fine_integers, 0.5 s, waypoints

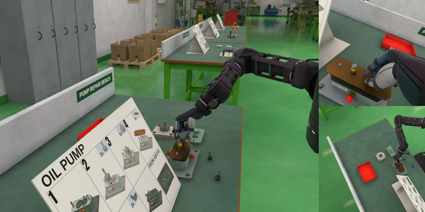R 498 -42 929, 4 41 -91, 100 -2 3, 4, tips 11 30 104, 20 47 106, 5 47 105, -8 34 50, -18 33 45. Base. Camera 353 841 1375, 23 -91 -34, -97 -25 1
49752,-4155,92871,-20181,-19837,-4709,386,1102,3046,10440,2017,4653,10583,458,4731,10457,-834,3384,4969,-1782,3306,4467,0,0,0

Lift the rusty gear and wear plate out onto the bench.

49754,-4120,94691,-20109,-19783,-4850,0,1429,4640,9837,1812,3588,10104,474,4143,10171,-835,3504,4704,-1782,3406,4367,-12,-12,0
